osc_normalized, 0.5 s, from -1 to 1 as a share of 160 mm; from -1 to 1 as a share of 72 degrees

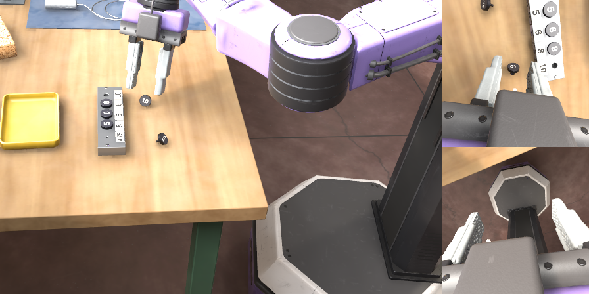R 358 -18 236, 0 0 -100, 0 -100 0, 94. L 519 197 45, 8 37 -93, 98 -19 2, 36. Camera 446 984 616, -6 -75 -66, -99 -2 10

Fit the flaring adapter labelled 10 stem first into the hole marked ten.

[0.000, 0.000, 0.000, 0.000, 0.000, 0.000, -1.00, -0.022, -0.011, 0.017, 0.064, -0.004, -0.047, 0.24]
